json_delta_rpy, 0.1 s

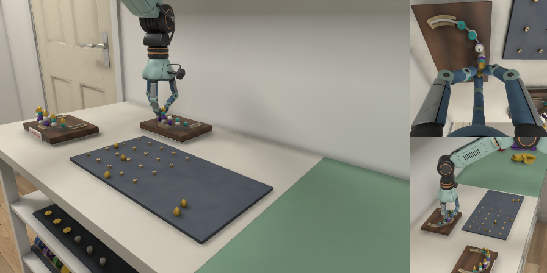R 613 225 75, 1 0 -100, -86 51 -1, 11, tips 0 -13 145, 14 7 146, -11 6 145. Base. Camera 57 -414 303, 72 60 -35, 65 -76 4

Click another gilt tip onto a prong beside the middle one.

{"arm": {"grip": 0.11, "middle": {"middle_x": -1.6, "middle_y": 0.5, "middle_z": -0.1}}}
